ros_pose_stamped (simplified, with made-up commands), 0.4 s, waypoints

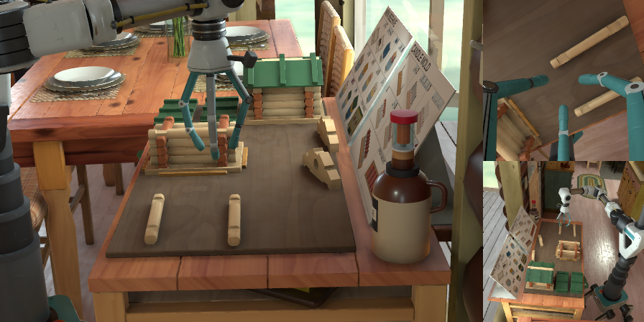R 361 -523 131, 1 0 -100, -99 -10 -1, 52, tips 0 -32 200, 28 16 199, -28 17 200. Base. Camera -116 -1828 620, 35 87 -35, 92 -39 -4
pose: {position: {x: 0.3606, y: -0.5235, z: 0.1313}, orientation: {x: -0.742, y: 0.671, z: -0.001, w: 0.003}}
gripper: {position: 0.0525}
thumb: {thumb_x: 0.0000, thumb_y: -0.0323, thumb_z: 0.1999}
index: {index_x: 0.0285, index_y: 0.0164, index_z: 0.1995}
middle: {middle_x: -0.0282, middle_y: 0.0166, middle_z: 0.1997}
base: {forward: 0.0000, left: 0.0000, turn_left: 0.000}

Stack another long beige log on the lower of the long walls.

pose: {position: {x: 0.3522, y: -0.6037, z: 0.0654}, orientation: {x: -0.551, y: 0.835, z: -0.002, w: 0.001}}
gripper: {position: 0.0523}
thumb: {thumb_x: 0.0000, thumb_y: -0.0326, thumb_z: 0.1999}
index: {index_x: 0.0281, index_y: 0.0164, index_z: 0.1994}
middle: {middle_x: -0.0286, middle_y: 0.0164, middle_z: 0.1996}
base: {forward: -0.0001, left: 0.0000, turn_left: 0.000}
